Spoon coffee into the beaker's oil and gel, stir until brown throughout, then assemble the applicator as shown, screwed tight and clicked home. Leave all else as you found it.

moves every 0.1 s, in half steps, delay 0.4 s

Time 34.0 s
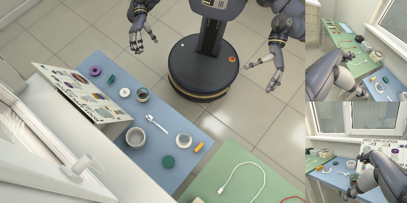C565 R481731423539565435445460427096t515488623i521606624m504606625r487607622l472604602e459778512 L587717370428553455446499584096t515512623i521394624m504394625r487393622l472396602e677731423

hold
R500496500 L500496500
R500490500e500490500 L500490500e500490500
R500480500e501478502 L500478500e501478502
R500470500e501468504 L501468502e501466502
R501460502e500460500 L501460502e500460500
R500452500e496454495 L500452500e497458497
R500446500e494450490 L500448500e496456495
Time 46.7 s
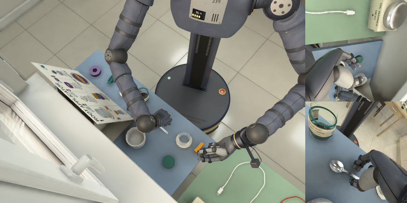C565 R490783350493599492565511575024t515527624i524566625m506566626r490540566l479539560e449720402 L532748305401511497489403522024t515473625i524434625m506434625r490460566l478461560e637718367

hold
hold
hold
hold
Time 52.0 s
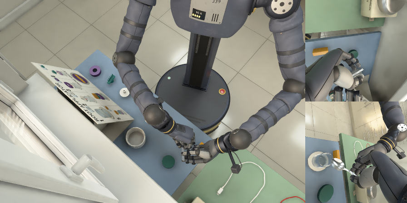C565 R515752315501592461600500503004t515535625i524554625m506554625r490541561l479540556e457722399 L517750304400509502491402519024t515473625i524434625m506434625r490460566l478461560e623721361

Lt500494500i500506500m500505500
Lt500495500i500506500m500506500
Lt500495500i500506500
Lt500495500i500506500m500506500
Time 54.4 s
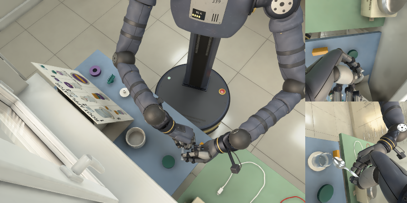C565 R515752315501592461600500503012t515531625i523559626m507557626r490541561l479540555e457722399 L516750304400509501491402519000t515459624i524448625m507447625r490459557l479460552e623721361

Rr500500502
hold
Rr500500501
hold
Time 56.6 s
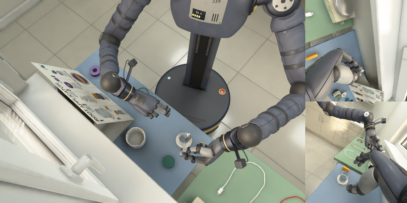C565 R491730349543590504572468439063t515508624i524586625m507586625r490541566l478539559e439727430 L514720301402510519500412547000t515459624i524448626m507447625r490458556l478458551e623712352

R440568570536534466500
R443570568536534466500
R449570561537534468500
R464556545531528475500
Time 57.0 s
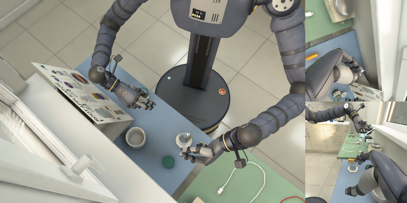C565 R478742365567574512545473415080t515500625i524594626m507594626r490541566l478539559e438728456 L514720301402510519500412547000t515459624i524448626m507447625r490458556l478458551e623712353

R477540529522520480500
R490522513513512488500
R497508503
hold
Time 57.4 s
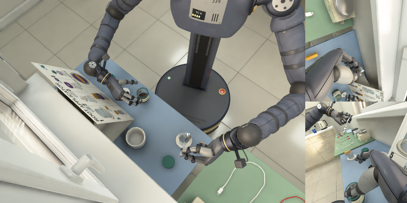C565 R466756379585551508515490402088t515495625i524598626m507598626r490541566l478539559e444728473 L514720301402510519500412547000t515459624i524448626m507447625r490458556l478458551e623712352

hold
R515520500
R529542501
R535554501t500504501i500498500m500498500r500500499l501500499
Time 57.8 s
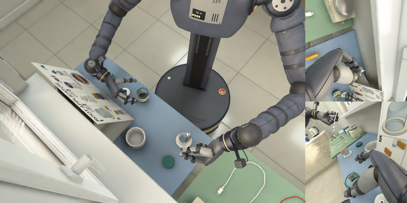C565 R463761383591542504504500400088t515495625i524598626m507599626r490541566l478539559e446728477 L514720301402510518500412547000t515459624i524448626m507447625r490458556l478458551e623712352

R532556500t500503500i500497500m500497500r500500501l500500501
R522552500t500504500i500496500m500496500
R509542501m500496500l500500501
R501524502t501500500i500499500m500499500
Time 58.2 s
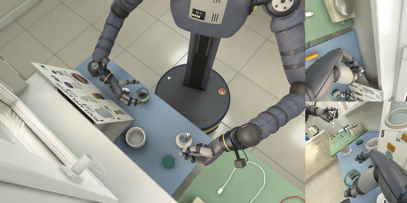C565 R467767383591542504505500400088t515495625i524598626m507599626r490541566l478539559e448729477 L514720301402510518500412547000t515459624i524448626m507447625r490458556l478458551e623712352

Rt500503500i500498500m500498500r500500498l501500498
Rt500501500i500499500m500499500r500500499l500500499
Rt500503500i500499500m500498500r500500498l500500498
Ri500497500m500496500r500500501l500500501
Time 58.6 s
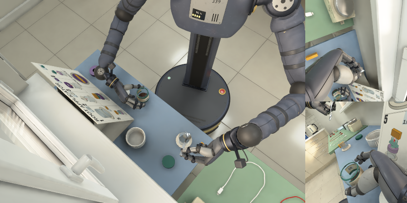C565 R471777383591542504505500400079t515500625i524594626m507594626r490541566l478539560e453733474 L514720301402510518500412547000t515459624i524448626m507447625r490458556l478458551e623712352

Rt500503500i500496500m500495500
Rt500503500i500496500m500495500
Ri500496500m500495500 Lt503486495i498505498r500499500
Rt500503500i500496500m500495500
Ri500496500m500495500
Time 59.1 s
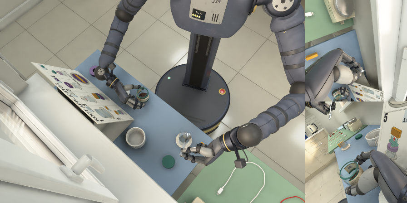C565 R471777383591542504505500400074t515502625i524591626m507591626r490541565l479539559e453733474 L514720301402510518500412547000t515459624i524448626m507447625r490458556l478458551e623712352

Rt500503500i500496500m500495500
Rt500503500i500496500m500495500
Ri500496500m500495500
Rt500498500i500495500m500495500
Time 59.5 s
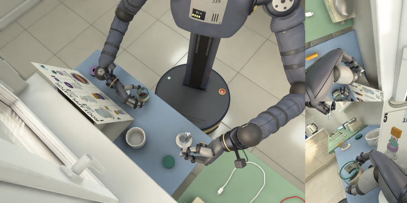C565 R471777383591542504505500400065t515505625i524586626m506585626r490541566l479539560e453733474 L514720301402510518500412547000t515459624i524448626m507447625r490457556l478458551e623712352

Ri500495500m500494500
Ri500495500m500500499
Ri500495500
Rt500499500i500495500
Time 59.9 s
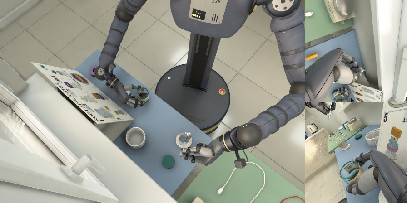C565 R471777383591542504505500400058t515508625i524581626m506579626r490541566l479539560e453733474 L514720301402510518500412547000t515459624i524448626m507447625r490457556l478458551e623712352

Rt500502500i500498500m500498500
Rt500510500i500496499m500494500r500500498l500500498
Rt501518499i499494498m500491498r500500497l501500497
Rt501518499i499492498m500492498
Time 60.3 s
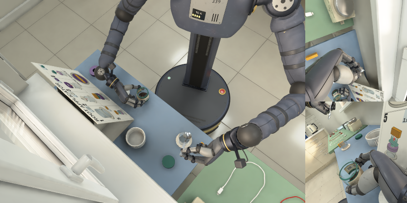C565 R471777383591542504505500400058t515505625i524576626m506578625r490541566l479539560e453733474 L514720301402510518500412547000t515459624i524448626m507447625r490457556l478458551e623712352

Rt501519498i499490498m499491498r500500497l501501497
Rt501518499r500500497
Rl500500498
Rr500500497l500500498 Lt501487495m499507497
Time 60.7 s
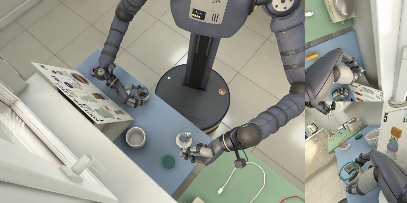C565 R471777383591542504505500400053t515507625i523575625m507575625r490541564l479539557e453733474 L514720301402510518500412547000t515459624i524448626m507447625r490457556l478458551e623712352

hold
R500496500m500492498r500500497l500501498 L501498502
R500476500 L503488512
R504452500503500501500 L505482522
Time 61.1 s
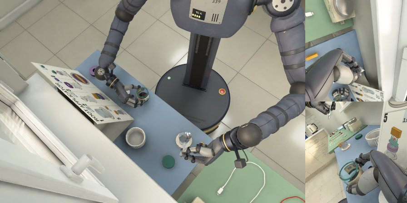C565 R471777383591542504505500400053t515507625i523575625m506575625r490540561l479540555e453733474 L514720301402510518500412547000t515459624i524448626m507447625r490457556l478458551e623712352

R523446504515506500500r499501498l500501498 L506506519
R545450505529514501500 L504532511
R568456503533518502500 L501528504
R583460497535518501500r500502499 L500512500
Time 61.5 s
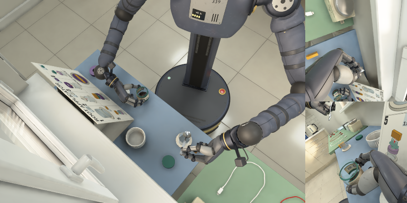C565 R471774383590542504505500400053t515507625i523575625m506575625r491540558l479540553e452733475 L514719303402510518500412547000t515459624i524448626m507447625r490457556l478458551e624712353

R588464488537518500500
R584466477537518500500e501510482 L500500500
R579468462537520500500e514530455
R574470449536520503500e526544431
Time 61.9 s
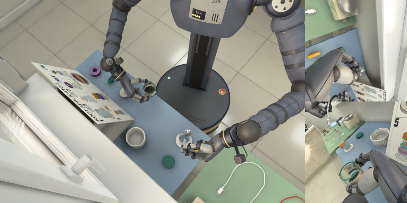C565 R482764384590543504495520402053t515507625i523575625m506575625r490541556l478541551e450728483 L515723305402510518500412547000t515459624i524448626m507447625r490457556l478458551e625713355

R565474437534518504500e532550409
R558476429533516502500
R551480423530516501500
R547482419530516501500
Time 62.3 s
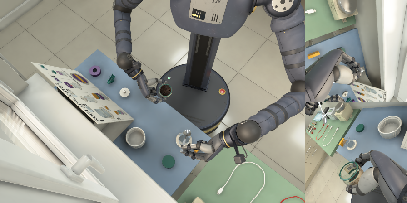C565 R500757377591542503482545413053t515507625i523575625m506575625r490543556l478541551e450729479 L515723305402510518500412547000t515459624i524448626m507447625r490457556l478458551e625713355

R542484416530514501500
R538488418529514501500
R530496430527514502500
R523502445525512503500e518490422
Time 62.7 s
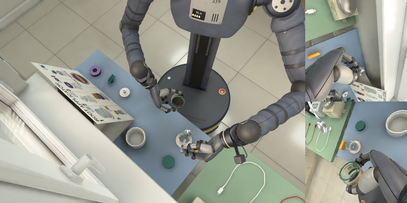C565 R512752362590543502471564429053t515507625i523575625m506575625r490543556l478541551e458739458 L515723305402510518500412547000t515459624i524448626m507447625r490457556l478458551e625713355

R512502471e503490454
R503500492504502500500
hold
R498498501
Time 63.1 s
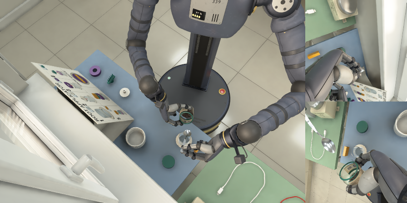C565 R520751345590543502465577447053t515507625i523575625m506575625r490543556l478541551e466741433 L515723305402510518500411547000t515459624i524448626m507447625r490457556l478458551e625713355

hold
hold
hold
hold
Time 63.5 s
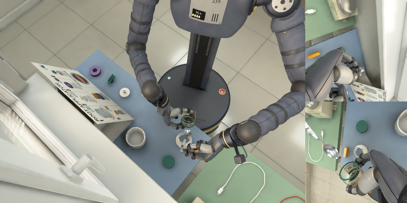C565 R521751343590543502463579451053t515507625i523575625m506575625r490543556l478541551e466740427 L515723305402510518500412547000t515459624i524448626m507447625r490457556l478458551e625713355

hold
hold
hold
hold
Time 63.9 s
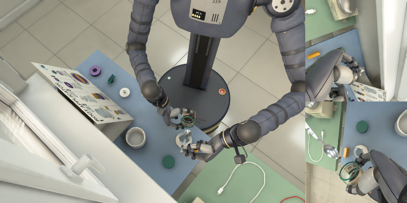C565 R520751343590543502463579451053t515507625i523575625m506575625r490543556l478541551e466740427 L515723305402510518500412547000t515459624i524448626m507447625r490457556l478458551e625713355

hold
L504506516502494506500
L508514531502490510500
L512524545495492509500
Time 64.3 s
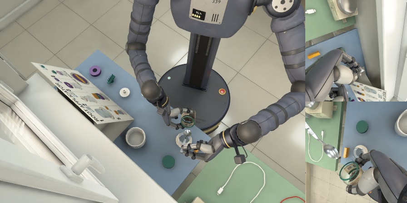C565 R520751343590543502463579451053t515507625i523575625m506575625r490543556l478541551e466740427 L515723305402510518500412547000t515459624i524448626m507447625r490457556l478458551e625713355

L512526551486498508500
L511530549483500505500
L509528544486500503500
L508526536493500503500
